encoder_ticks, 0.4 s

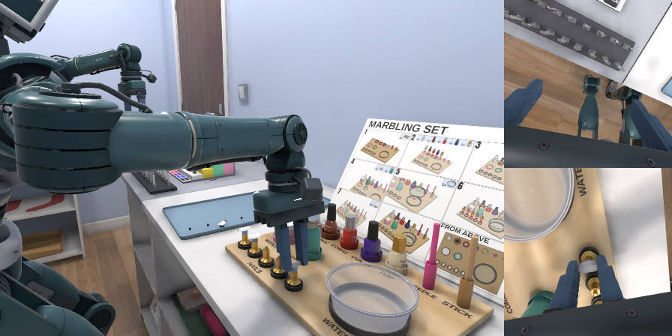R joints 115 98 -121 102 -103 88 107, 324 -563 64, -3 -16 -99, -98 20 0, 23. L joints 123 53 -100 111 -66 98 -122, 393 223 263, 0 0 -100, 0 -100 0, 110. Torso joints 340. Base. Camera -37 -863 335, 65 72 -23, 74 -67 -1
3361,3164,677,3211,873,3050,3268,23,3447,2653,905,3316,1298,3161,662,110,340,0,0,2048

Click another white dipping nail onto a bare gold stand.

3360,3162,677,3210,874,3049,3269,35,3447,2653,905,3316,1298,3161,662,110,340,0,0,2048
